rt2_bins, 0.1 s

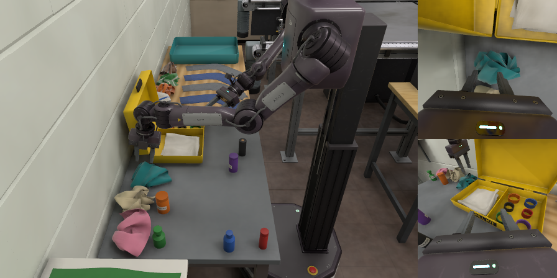R 399 -192 122, 75 51 -42, 57 -82 0, 60. L 652 128 98, 14 0 -99, -99 1 -14, 44. Base. Camera 369 1114 905, 3 -81 -59, -100 -2 -2

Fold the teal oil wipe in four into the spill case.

0 128 128 128 128 128 128 117 129 128 127 128 128 128 154 128 128 128
